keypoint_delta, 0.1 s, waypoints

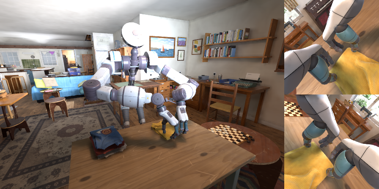R 173 491 764, -11 99 9, 79 14 -59, 40, tips 22 28 153, 30 88 155, 6 88 155. L 263 493 821, -2 99 14, -16 -14 98, 40, tips 21 -28 153, 30 -88 154, 6 -89 155. Base. Camera 1308, 0 27 96, 100 2 0

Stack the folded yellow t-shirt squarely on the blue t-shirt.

R499508503505503491499500497t500499500i500501500m500501500 L499510503502503494502500494t500501500i500500501m500500499 B500500500
